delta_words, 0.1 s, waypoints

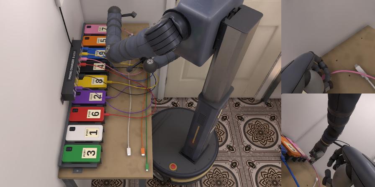R -47 1062 1091, -25 58 77, -34 -80 49, 0, tips 17 36 106, 18 58 108, 7 43 74, -10 40 66, -21 39 60. L -128 1122 1253, -1 100 -7, 7 -7 -100, 0, tips 18 -41 107, 19 -53 109, 7 -45 63, -10 -43 56, -22 -42 51. Base. Camera 1144, 0 82 58, 100 0 0

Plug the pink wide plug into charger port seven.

R right 1 near 1 tipaway 0 close 1t500500500i500500499m500500500r500500499l500500500 L left 3 down 3 near 2 tipnear 10 tipright 3t502485490i503514490m500501501r500500500l501500501 B500500500
